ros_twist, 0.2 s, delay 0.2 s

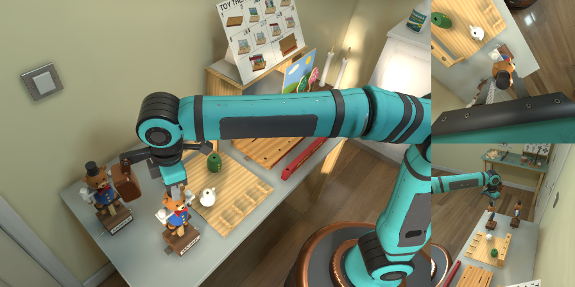R 470 526 264, 0 0 -100, -97 26 0, 36. Camera 69 709 875, 54 -42 -73, -62 -79 0

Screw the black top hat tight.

twist: {linear: {x: 0.000, y: 0.000, z: 0.000}, angular: {x: 0.02, y: 0.03, z: 2.05}}
gripper: {position: 0.036}
